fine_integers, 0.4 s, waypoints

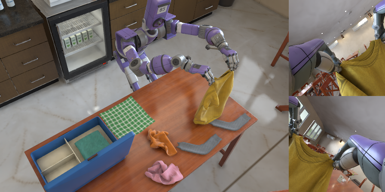R 794 -105 425, 72 24 -66, 62 20 75, 0, tips 14 43 124, 22 52 126, 5 46 124, -13 47 122. L 793 64 427, 72 -24 -65, -62 21 -76, 0, tips 15 -42 125, 21 -53 126, 3 -49 126, -13 -47 121. Base. Camera 1343 -1045 1486, -49 41 -77, 61 79 3
79417,-10517,42540,14581,20170,9201,0,1426,4257,12438,2194,5177,12612,470,4567,12422,-1290,4726,12172,79323,6422,42735,-14473,20192,-9255,0,1457,-4159,12533,2064,-5313,12644,306,-4938,12551,-1286,-4693,12118,0,0,0

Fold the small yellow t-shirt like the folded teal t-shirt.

75556,-10508,41519,14579,20777,8938,0,1936,7473,10766,1855,2881,11510,500,3813,11973,-1290,4721,12173,75560,6349,41705,-14454,20813,-8988,0,1881,-7718,10765,1921,-3019,11621,492,-3887,11969,-1282,-4719,12158,1,5,-1
